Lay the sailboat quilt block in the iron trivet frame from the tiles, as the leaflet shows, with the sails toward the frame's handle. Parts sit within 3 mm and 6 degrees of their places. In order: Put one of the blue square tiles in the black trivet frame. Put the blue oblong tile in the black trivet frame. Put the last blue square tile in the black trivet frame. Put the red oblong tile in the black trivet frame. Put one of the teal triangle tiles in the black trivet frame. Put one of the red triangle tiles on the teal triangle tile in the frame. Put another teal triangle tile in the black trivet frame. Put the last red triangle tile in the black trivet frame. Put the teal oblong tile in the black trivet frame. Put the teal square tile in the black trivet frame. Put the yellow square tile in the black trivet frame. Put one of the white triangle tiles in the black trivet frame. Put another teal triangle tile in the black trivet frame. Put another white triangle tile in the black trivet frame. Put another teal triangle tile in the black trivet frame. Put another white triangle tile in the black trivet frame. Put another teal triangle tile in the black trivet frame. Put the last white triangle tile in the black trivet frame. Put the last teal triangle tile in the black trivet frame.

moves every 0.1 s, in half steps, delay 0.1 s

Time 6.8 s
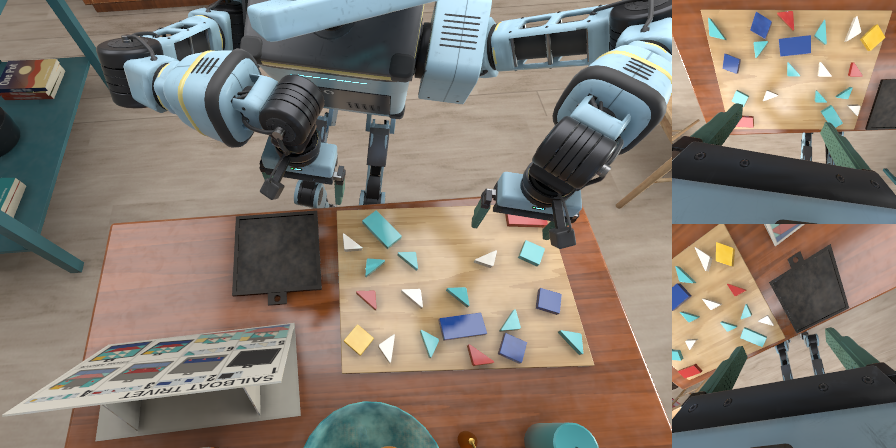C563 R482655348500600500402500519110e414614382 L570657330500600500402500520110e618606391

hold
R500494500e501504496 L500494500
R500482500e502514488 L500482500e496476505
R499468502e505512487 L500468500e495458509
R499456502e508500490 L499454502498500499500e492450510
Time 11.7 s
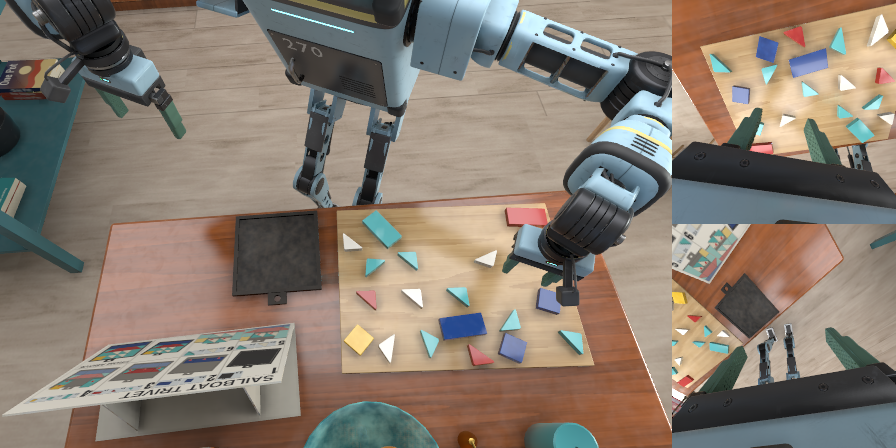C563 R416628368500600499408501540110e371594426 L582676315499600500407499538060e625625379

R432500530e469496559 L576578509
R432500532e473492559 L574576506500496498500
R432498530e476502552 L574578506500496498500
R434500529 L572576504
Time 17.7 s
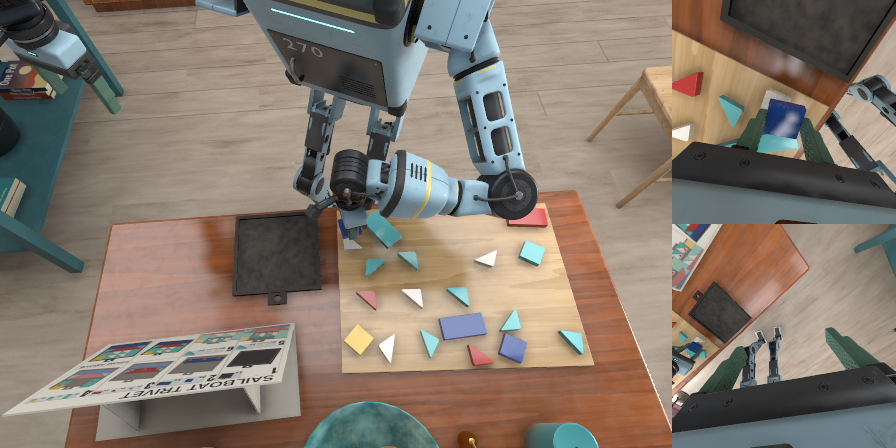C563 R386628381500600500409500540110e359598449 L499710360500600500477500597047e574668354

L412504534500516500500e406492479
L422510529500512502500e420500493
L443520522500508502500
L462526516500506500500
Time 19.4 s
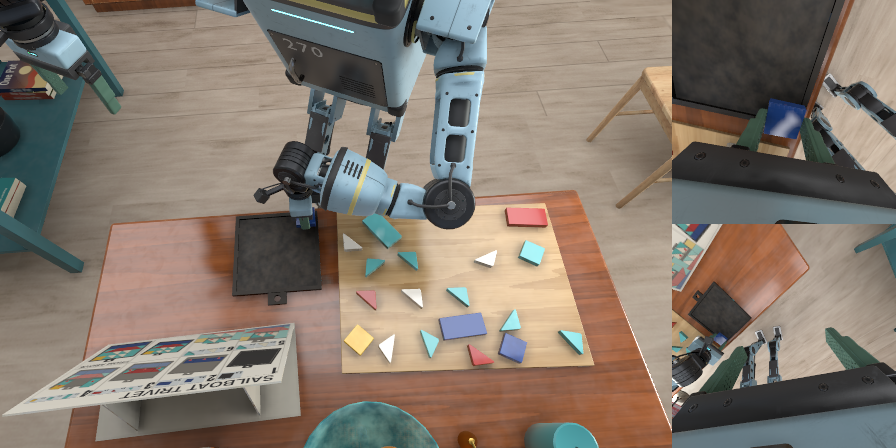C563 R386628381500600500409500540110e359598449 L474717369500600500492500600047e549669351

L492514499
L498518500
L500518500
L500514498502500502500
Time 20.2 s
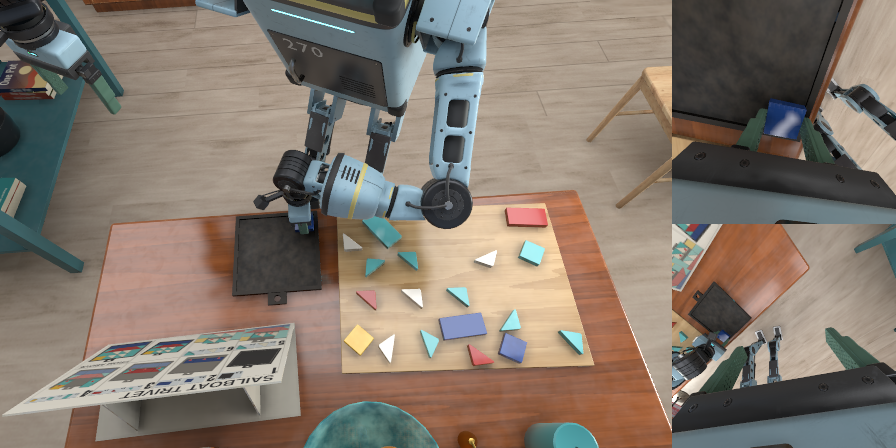C563 R387628381500600500409500540110e359598449 L473723369499600500492500600047e548671352

L502504502
L502504502
hold
hold
L500500500
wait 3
L500500500500500500510
L500500500500500500507
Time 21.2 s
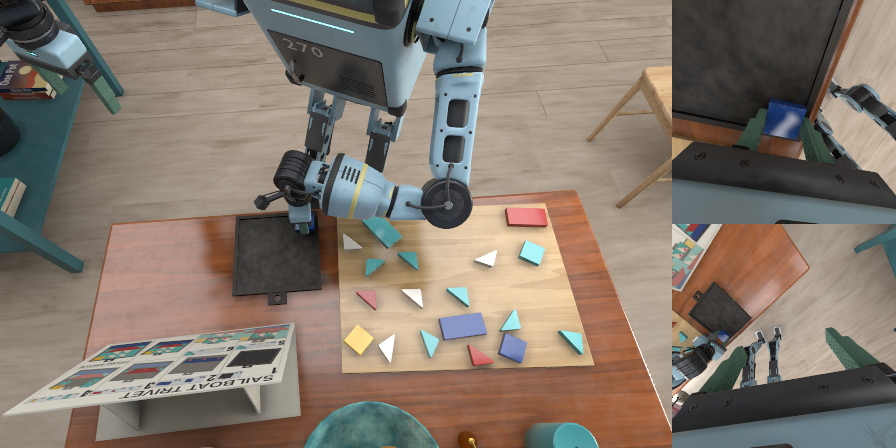C563 R387628381500600500409500540110e359598449 L473723369500600500492500600047e548672353

hold
hold
hold
hold
L502484498
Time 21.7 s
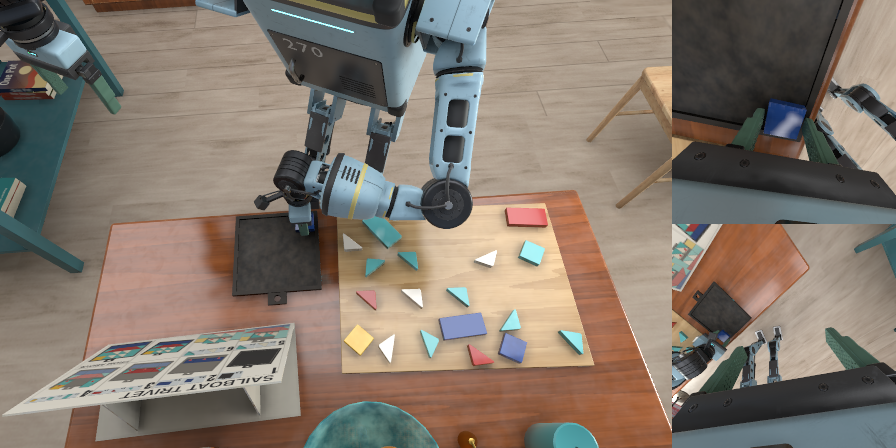C563 R386628381500600500409500540110e359598449 L473723369500600500492500600054e548672353

L508466497
L524450485
L542446471
L562458455
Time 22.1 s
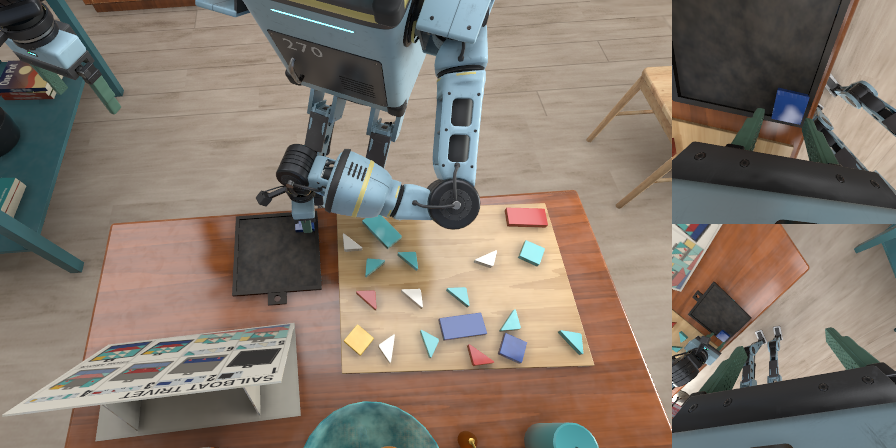C563 R386628381500600500409500540110e359598449 L477715366499600500492500600054e551669351

L575474444500498500500
L581488441
L583498441
L583500439
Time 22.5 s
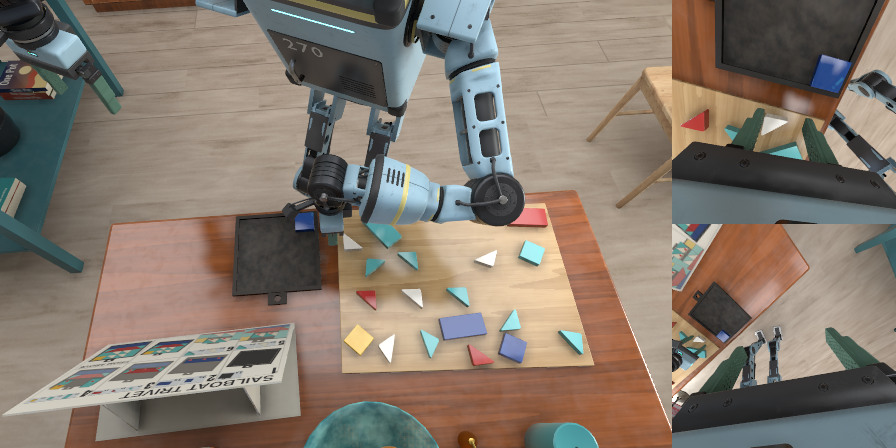C563 R387628381500600500409500540110e359598449 L494710354499600500491500600054e568663348

L583500439500498498500
L583500439e577462513
L583502441500498500500e573460516
L583500441
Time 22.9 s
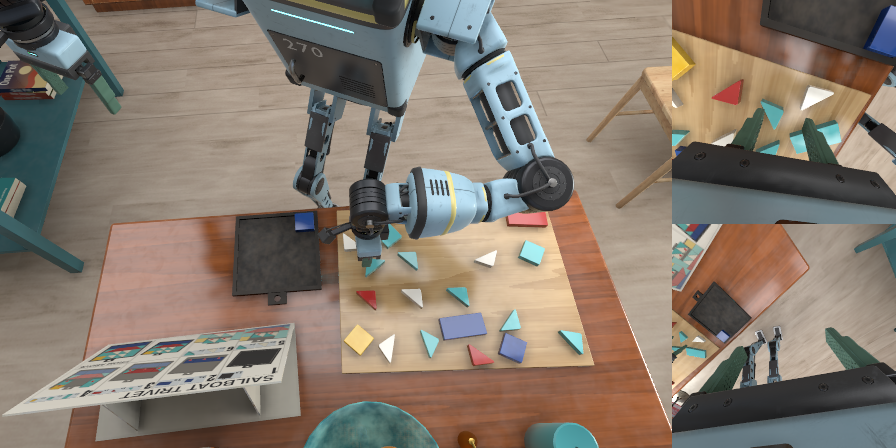C563 R386628381500600500409500540110e359598449 L512710341500600500490500600054e586655351

L583500439500498500500
L582500439
L583500441
L583500441500498500500
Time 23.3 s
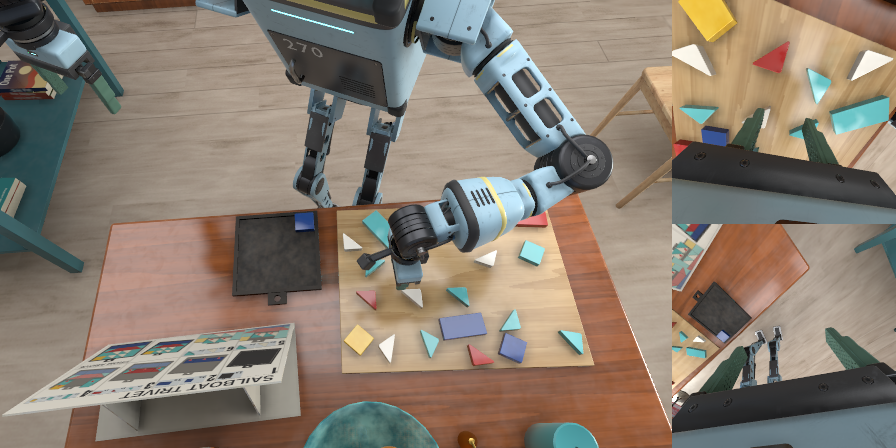C563 R386628381500600500409500540110e359598449 L531710327499600500489500599054e600648356

L583502439
L582500439
L581502443500498500500
L574506448
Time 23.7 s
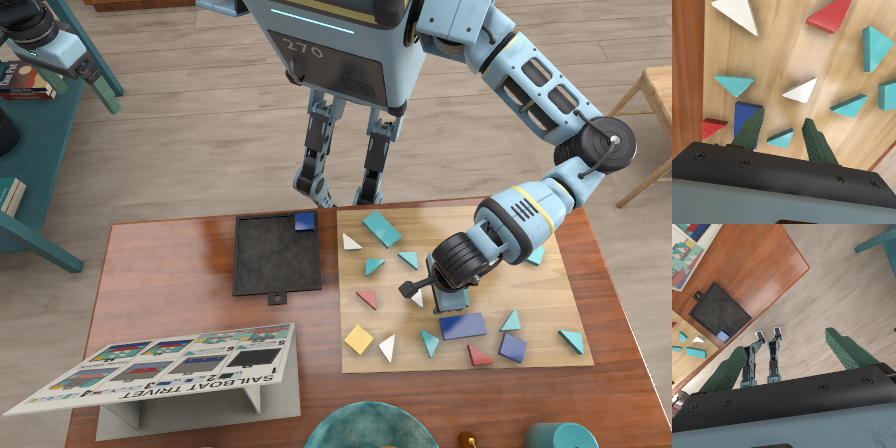C563 R386628381500600500409500540110e359598449 L549710314499600500488500599054e608642361

L564512455
L548520465
L531526477
L514524487e494502495
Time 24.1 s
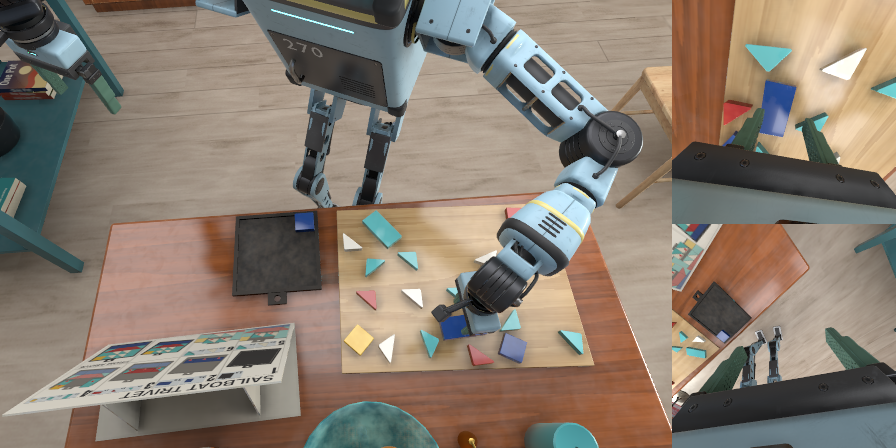C563 R387628381500600500409500540110e359598449 L562714305499600500487500599054e610641362

L504520496500500498500
hold
hold
L500500500
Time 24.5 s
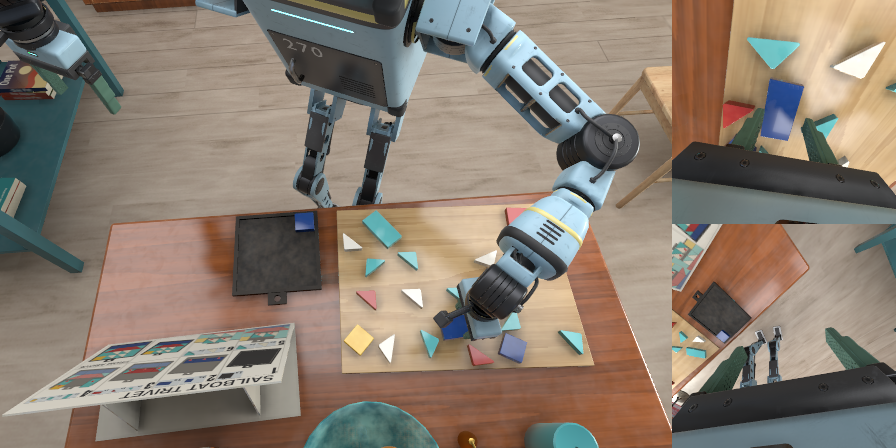C563 R386628381500600500409500540110e359598449 L563717304500600500488500599054e609642362

hold
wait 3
L503510494
L505522491500498500500
L503526494
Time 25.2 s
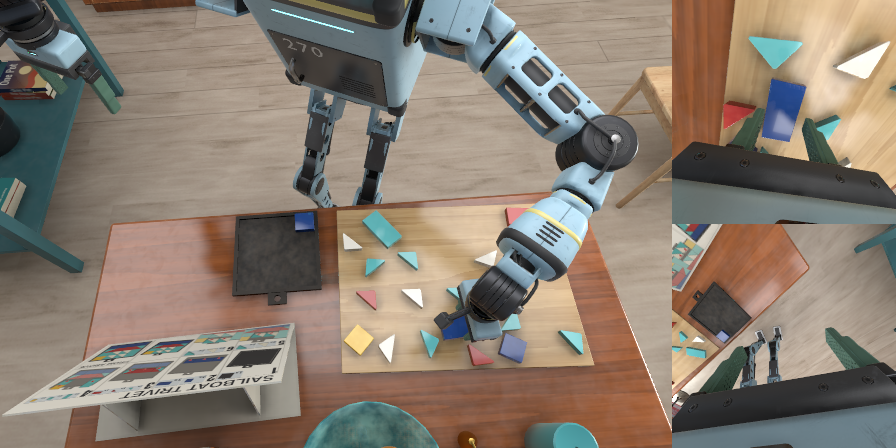C563 R386628381500600500409500540110e359598449 L564719303500600500487500599054e609642362

L500524498
L500516500
L500508500
hold
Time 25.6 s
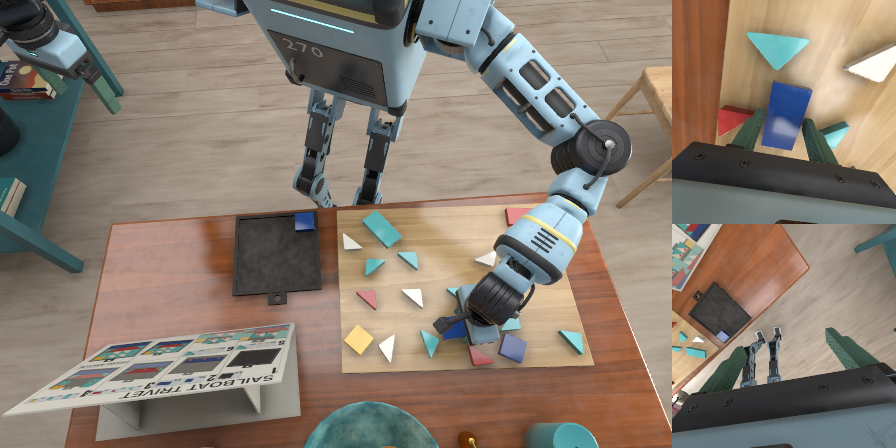C563 R386628381500600500409500540110e359598449 L564723303500600500487500599054e608644361

hold
hold
L500500500500500500489
hold
hold
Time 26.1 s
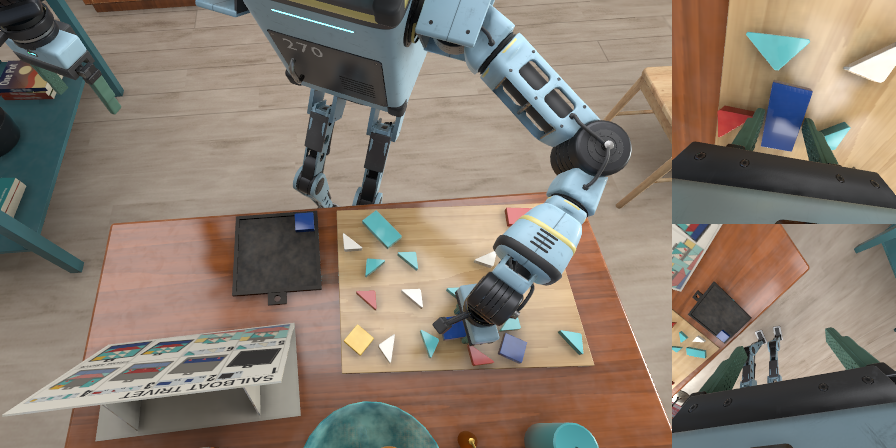C563 R386628381500600500409500540110e359598449 L564723303500600500487500599047e607645361

hold
hold
L500500500500500500495
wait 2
L498484502
L492464503
L474448513
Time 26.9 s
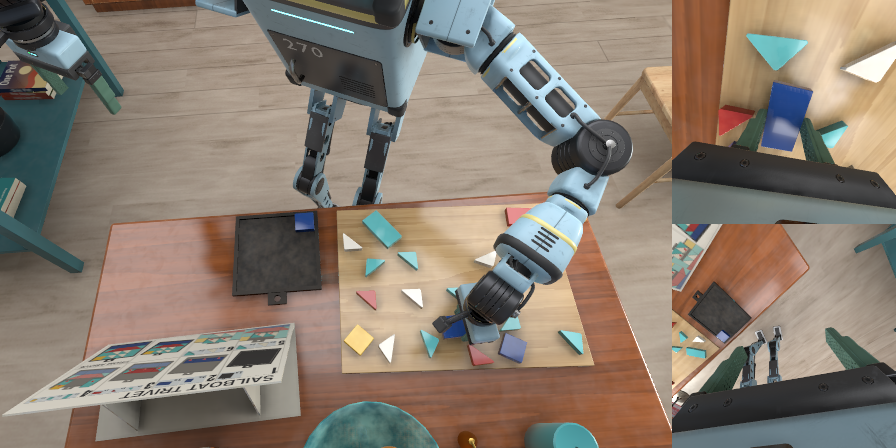C563 R387628381500600500409500540110e359598449 L563721303500600500487500599047e608644361

L453442527
L433456541
L418476549
L409490552500502500500
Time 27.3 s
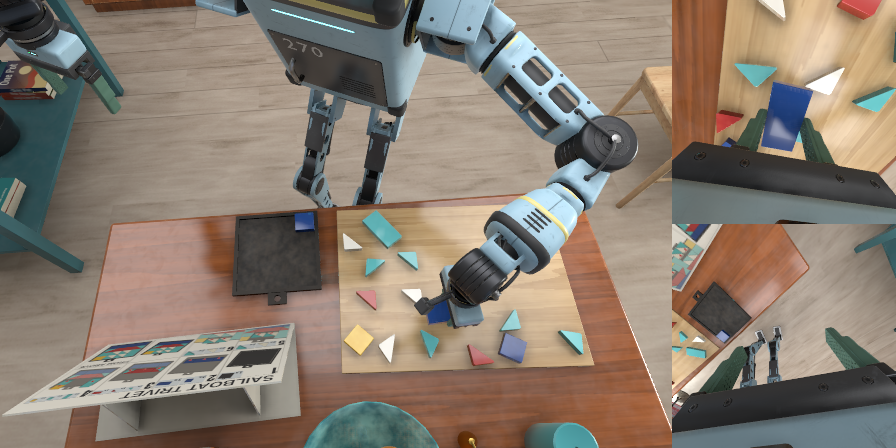C563 R387628381500600500409500540110e359598449 L551711310500600500487500599047e608642361

L409496554e468516478
L409500554
L407500554500502502500
L407500556
